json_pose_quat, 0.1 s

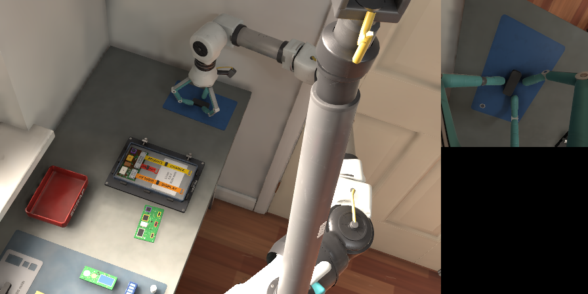R 687 -332 770, 0 0 -100, -42 91 0, 38, tips 0 -27 168, 21 12 167, -22 13 167. Camera -29 344 2037, 37 -42 -83, -62 -77 11
{"arm": {"position": [0.687, -0.332, 0.770], "rotation": [0.000, 0.217, -0.976, -0.002], "gripper": 0.038, "thumb": [0.000, -0.027, 0.168], "index": [0.021, 0.012, 0.167], "middle": [-0.022, 0.013, 0.167]}}

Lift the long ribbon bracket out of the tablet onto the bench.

{"arm": {"position": [0.683, -0.315, 0.794], "rotation": [0.001, 0.221, -0.975, -0.002], "gripper": 0.036, "thumb": [0.000, -0.024, 0.168], "index": [0.020, 0.013, 0.167], "middle": [-0.021, 0.013, 0.167]}}
